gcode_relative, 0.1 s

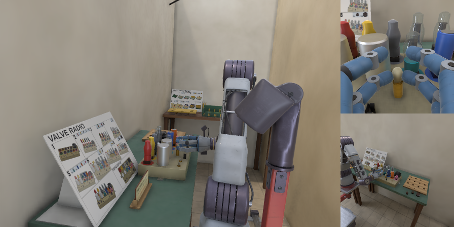R 514 -398 94, 100 1 -7, 1 -100 0, 23, tips 19 -19 146, 18 19 147, -18 13 144, -18 -14 144. Base. Camera 406 629 426, 15 -97 -18, -99 -16 4

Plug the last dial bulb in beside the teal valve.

G91 G1 X-1.7 Y-1.7 Z-1.5 A-2.3 B4.9 C3.2 S22.5
M100 (middle) 0.0 1.6 0.7
